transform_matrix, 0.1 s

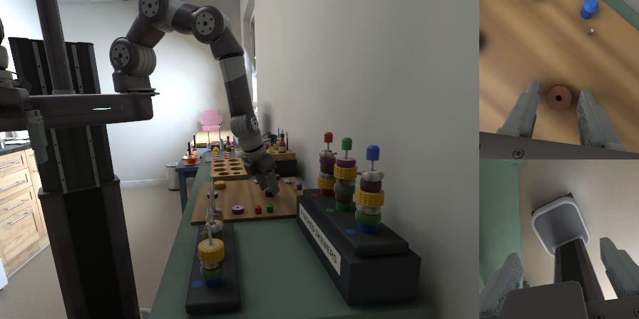R 310 -113 230, 0 0 -100, -26 -97 0, 94. L 329 488 40, 0 39 -92, 100 -4 -2, 45. Base. Camera 921 -23 317, -81 55 -23, 57 82 -4
right matrix: 0.966 -0.258 0.000 0.310 -0.258 -0.966 0.000 -0.113 0.000 0.000 -1.000 0.230; gripper: 0.094
left matrix: 0.039 0.999 -0.001 0.329 0.919 -0.035 0.392 0.488 0.392 -0.016 -0.920 0.040; gripper: 0.045
base: 0.000 0.000 0.000

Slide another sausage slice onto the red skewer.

right matrix: 0.966 -0.258 0.000 0.310 -0.258 -0.966 -0.001 -0.113 0.000 0.001 -1.000 0.231
left matrix: 0.038 0.999 0.003 0.329 0.919 -0.036 0.393 0.487 0.393 -0.012 -0.920 0.031
